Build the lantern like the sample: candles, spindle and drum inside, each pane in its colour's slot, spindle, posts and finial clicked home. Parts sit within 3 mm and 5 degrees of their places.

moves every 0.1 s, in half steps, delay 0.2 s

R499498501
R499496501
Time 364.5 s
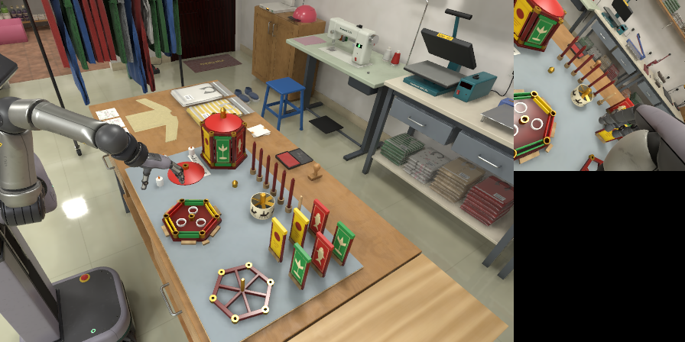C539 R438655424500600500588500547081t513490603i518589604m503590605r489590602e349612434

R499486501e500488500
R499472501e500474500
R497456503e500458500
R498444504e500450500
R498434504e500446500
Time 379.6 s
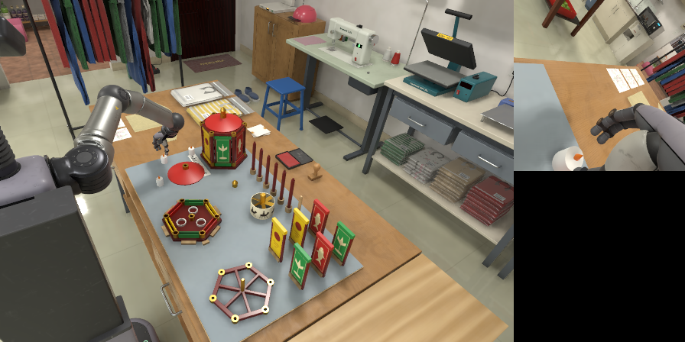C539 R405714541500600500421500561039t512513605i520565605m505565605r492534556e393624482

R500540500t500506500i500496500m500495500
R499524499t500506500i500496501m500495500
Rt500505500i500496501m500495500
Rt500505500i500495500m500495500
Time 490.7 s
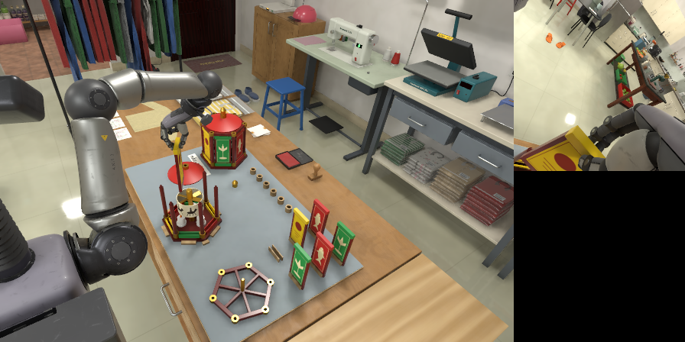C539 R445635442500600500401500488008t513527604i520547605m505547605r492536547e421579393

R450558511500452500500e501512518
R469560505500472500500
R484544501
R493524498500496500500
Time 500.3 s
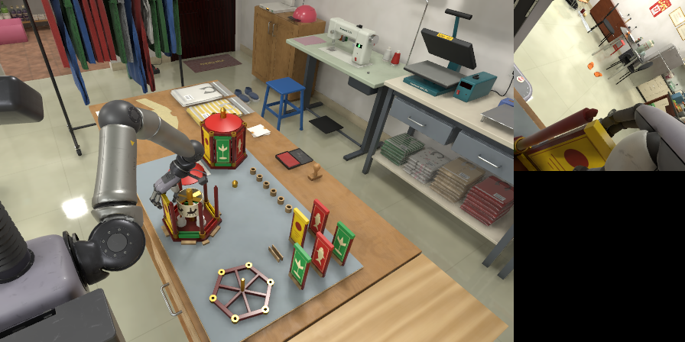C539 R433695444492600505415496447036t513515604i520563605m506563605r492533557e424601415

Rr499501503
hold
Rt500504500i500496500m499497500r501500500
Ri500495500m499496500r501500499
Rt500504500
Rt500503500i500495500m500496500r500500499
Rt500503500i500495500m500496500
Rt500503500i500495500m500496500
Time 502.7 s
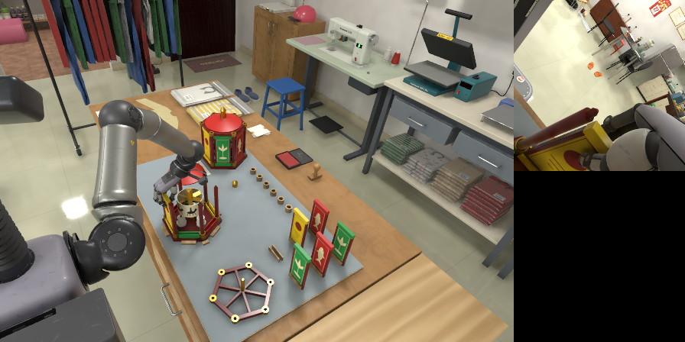C539 R433695444492600505415496447005t513529605i520547606m505547605r492534554e424601415

Rt500500501i500503500m500503500
Rt500498501i500504501m500504501
Rt500497500i500505501m500505501r500500502
Rt500496499i500506500m500506500
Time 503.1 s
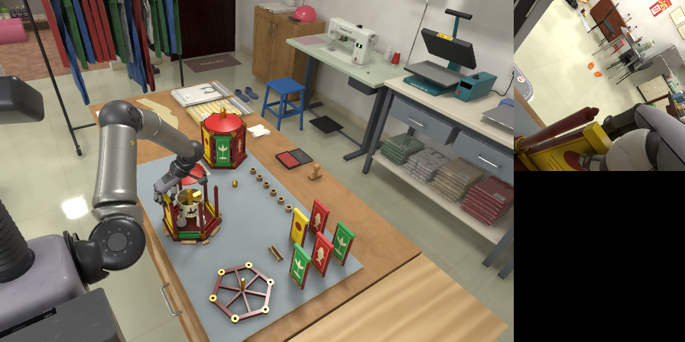C539 R433695444493600505415496447006t513528605i520547605m506547605r492534552e424601415

Rt500489499i500512500m500512500
Rt500489500i500513500m500513500r500500503
Rt500491500
R499504499r500500503
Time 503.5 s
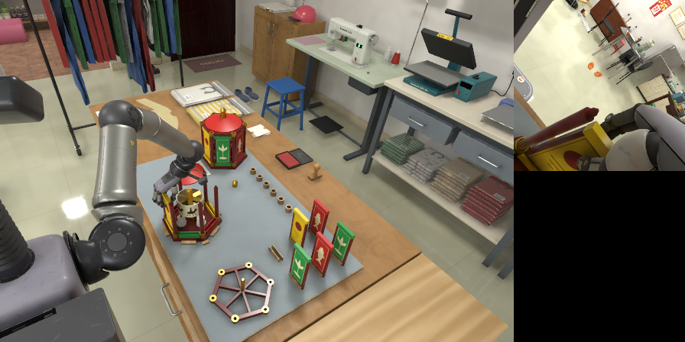C539 R433695444492600505415496447018t513524605i520554605m506554605r492534553e424601415

Rr500500504
hold
hold
Rr500500503
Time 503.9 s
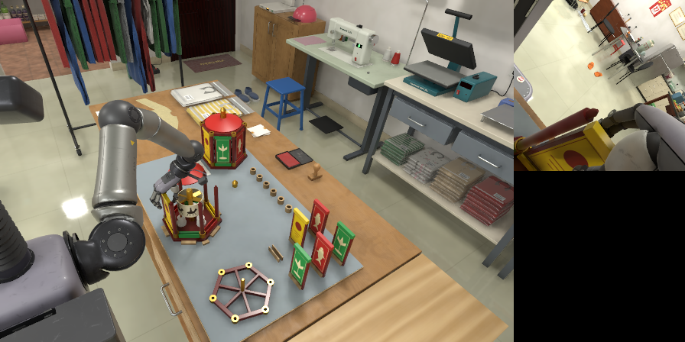C539 R433695444492600505415496447036t513515605i520564605m506564606r492534554e424601415

hold
Rr500499503
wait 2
R500506500t500506500i500495500m500494500r499500500
R501506501r500500499
Ri500495500m500494500
Rt500505500i500494500m500494500
Rt500505500i500495500m500494500
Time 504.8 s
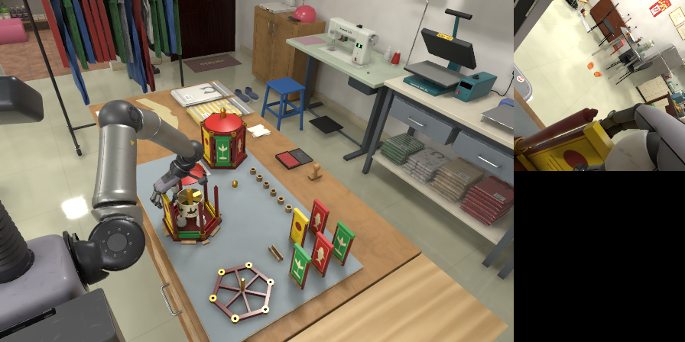C539 R433695444492600505415496447030t513518605i520561606m506560606r491533555e424601415

Rt500505500i500494500m500494500
Rt500505500i500494500m500494500
Rt500505500i500494500m500494500
Rt500505500i500494500m500494500
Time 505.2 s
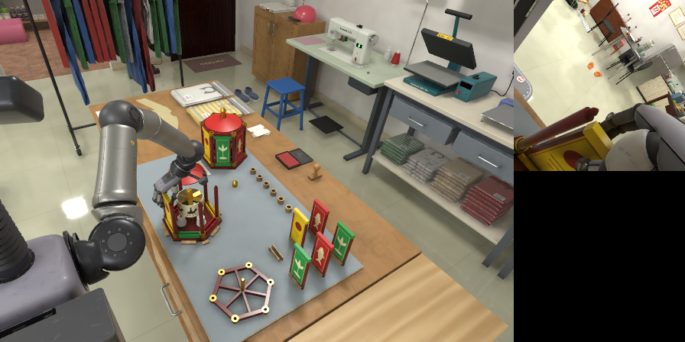C539 R433695444492600505415496447018t513524605i520555606m506553606r492533554e424601415

Rt500506500i500494500m500494500
Rt500506500i500494500m500494500
Rt500502499i500495499m500498499
Rt500506497i500497498m499496497
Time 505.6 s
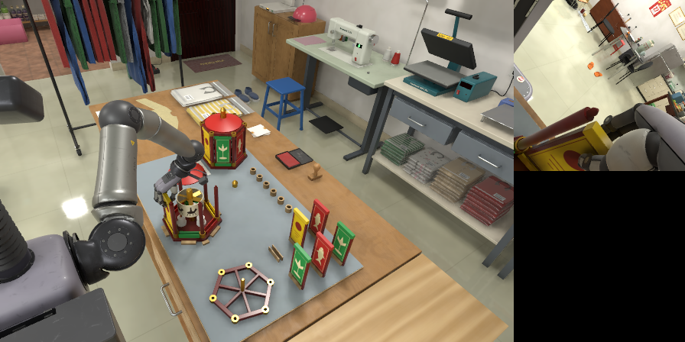C539 R433695444492600505415496447006t513529605i520548606m506547606r492533554e424601415

Rt500506498i499498499m499496498r500501500
Rt500503500i499500500m500499500
Rt500499501i500501501m501501501r500500501
Rt500498500i500502500m501503500
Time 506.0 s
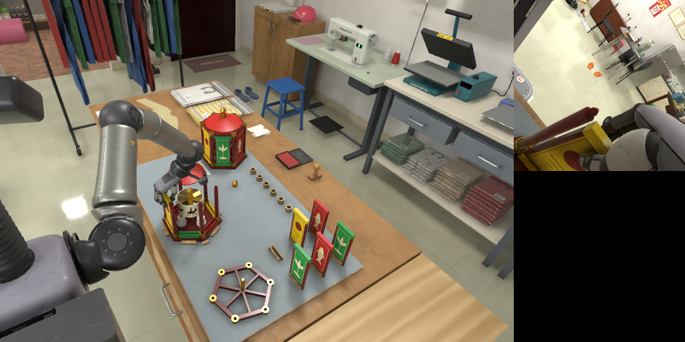C539 R433695444492600505415496447005t513529605i520547606m505546606r492534553e424601415

Rt500496500i500504500m500504500
Rt500496500i500505500m500505500
Rt500490499i500511499m499511499r500500502
Rt500488499i500515499m499515499r500500503
Rt500491499i500512499m499512499
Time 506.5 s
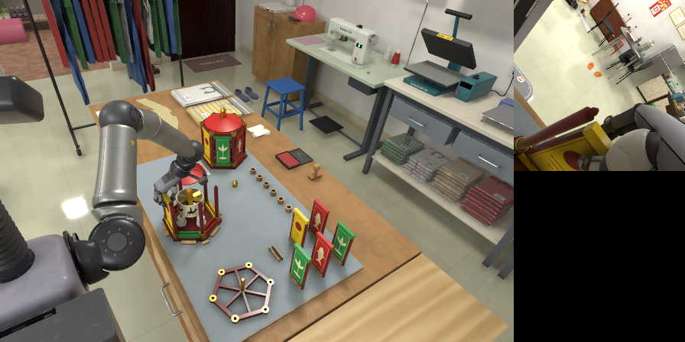C539 R433695444492600505415496447012t513525605i520550606m506550607r492534553e424601415

R500504500i500507500r500500503
Rm500502500r500500504
hold
hold
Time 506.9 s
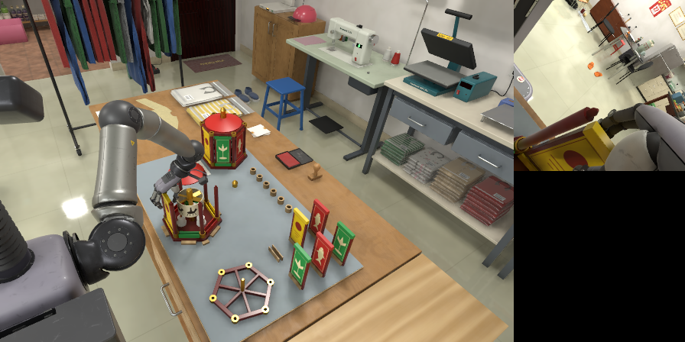C539 R433695444492600505415496447036t513515604i520564605m505564606r492534554e424601415

hold
R500488500m500499500
R500466500t500505500i500496500m500495500r500500501
R501434499t500504500i500498500m500498500r500500499e497460473
R509406495499506499500t501509499i500496500m500496499r500500497e500444462
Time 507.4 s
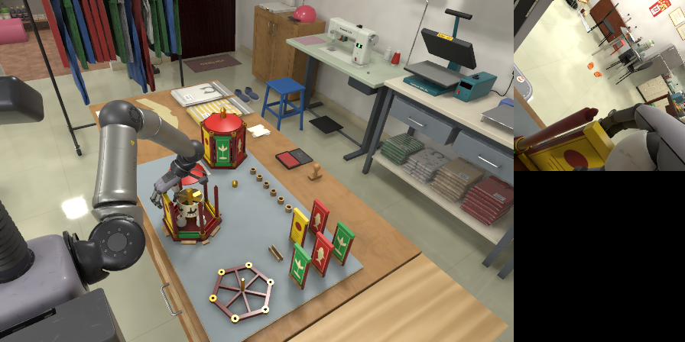C539 R433695444492600505415496447037t512514604i520564605m505564606r492534557e424601415

R539398489499526499500t501512498i499494499m500494498
R571408483499548499500t500501500i500499500m500498500r499500500
R601432479499564499500t500503500i500497500m500497500r500501500
R615454477499574499500t499494501i501501500m500502501r500500501
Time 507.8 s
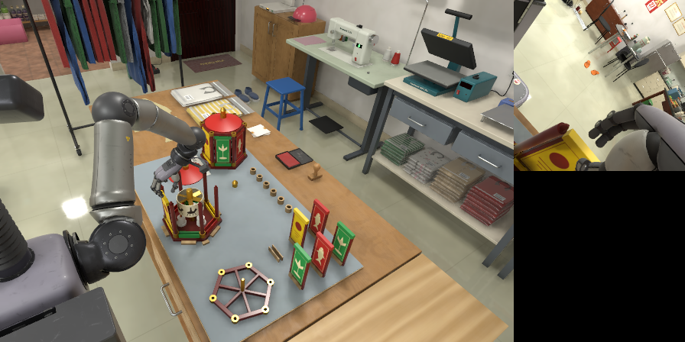C539 R436681444494600505412497453021t513525603i519558605m505558604r492534554e424594410

R623474476499578499500
R623484476499580499500i500501500
R624492475497580497500
R623496476497580497500
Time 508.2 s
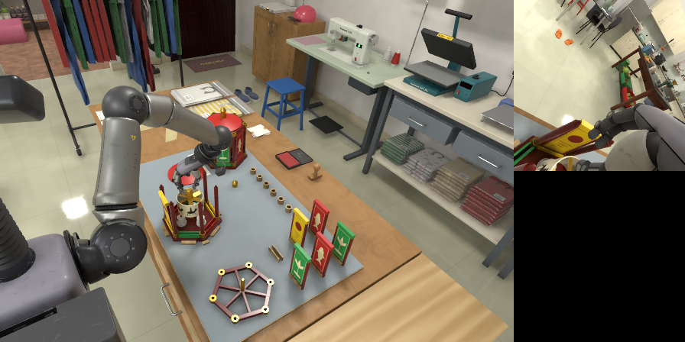C539 R455674440496600506400497491026t513521604i520559605m505559605r492534555e432588406

R624498475497580497500
R623500476497580500500e565506494
R623500476497580500500
R624500477497580500500
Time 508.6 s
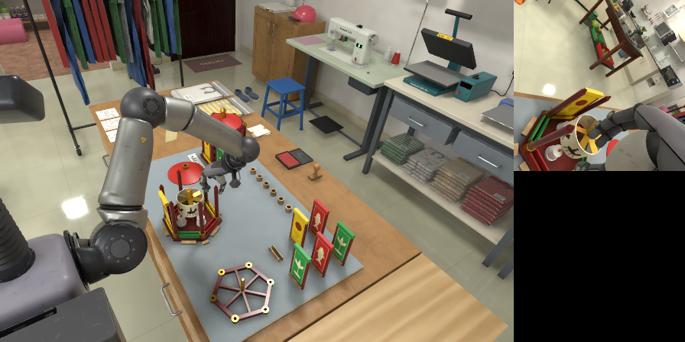C539 R475673437500600505407498536027t512519604i520559605m505559605r492534555e441588405

R624500477497580500500
R624500477499580499500
R624500477499580499500
R624500477499580499500
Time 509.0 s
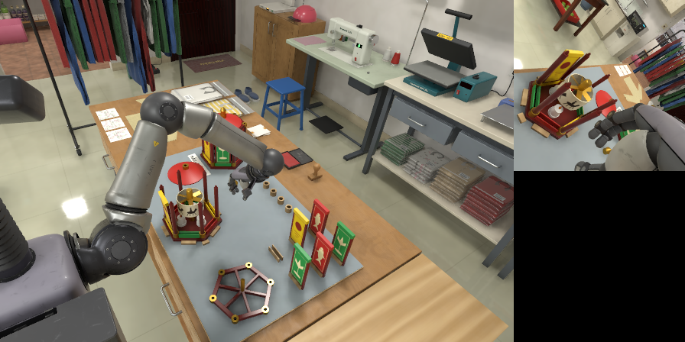C539 R495673433501600504431498573027t512519604i520559605m505559605r492534555e451590404

R623500476497580500500
R623498476499580501500e550526495
R623498476499580501500e547526495
R624498477499580501500e547530495
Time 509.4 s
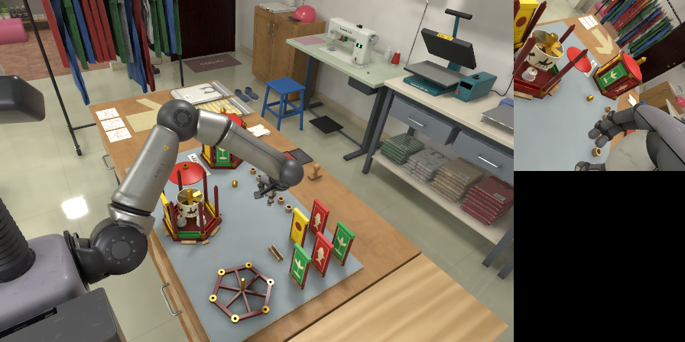C539 R515673430502600501469499595027t512519604i520559605m505559605r492534555e459594404

R624500477500580500500
R624500477500582500500
R624502477500582500500
R622504479499580501500
